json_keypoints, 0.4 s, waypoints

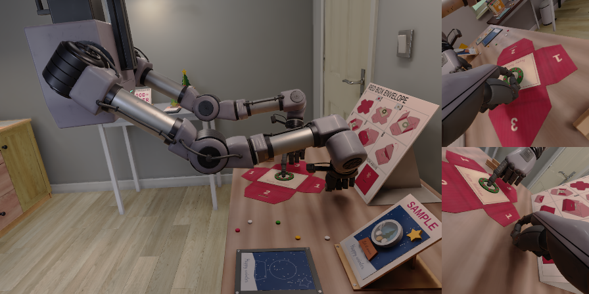R 652 -172 5, 5 5 -100, 31 95 7, 0, tips 33 78 95, 26 110 122, 5 40 64, -11 38 59, -27 36 55. L 587 65 12, 0 8 -100, 36 93 7, 0, tips 33 -78 94, 27 -117 118, 5 -40 64, -11 -37 59, -27 -36 55. Base. Camera 315 -911 456, 3 94 -33, 99 -7 -10
{"right": {"points": [646.3, -178.7, 124.3, 649.3, -181.6, 4.0, 655.5, -162.7, 5.3], "thumb": [32.9, 78.2, 94.6], "index": [26.5, 110.3, 121.5], "middle": [5.0, 40.4, 64.2], "ring": [-11.2, 37.7, 58.8], "little": [-26.7, 35.7, 54.5]}, "left": {"points": [587.7, 56.0, 132.0, 590.9, 74.7, 13.1, 583.8, 56.1, 11.6], "thumb": [33.0, -78.0, 94.3], "index": [27.2, -116.7, 118.3], "middle": [5.0, -40.1, 64.0], "ring": [-11.2, -37.2, 58.7], "little": [-26.9, -36.4, 54.6]}, "base": [0.0, 0.0, 0.000]}

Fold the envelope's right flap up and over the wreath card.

{"right": {"points": [636.4, -171.4, 122.5, 639.7, -175.1, 2.2, 646.2, -156.0, 3.4], "thumb": [32.7, 78.3, 95.5], "index": [26.4, 109.7, 121.3], "middle": [5.0, 40.4, 64.1], "ring": [-11.0, 37.7, 58.7], "little": [-26.6, 35.6, 54.8]}, "left": {"points": [583.1, 53.7, 121.1, 587.6, 78.2, 3.3, 580.6, 59.6, 0.9], "thumb": [32.5, -77.8, 95.2], "index": [25.2, -96.2, 125.3], "middle": [5.0, -39.7, 64.5], "ring": [-10.8, -36.7, 59.4], "little": [-26.6, -36.5, 54.5]}, "base": [-0.2, 0.0, 0.000]}
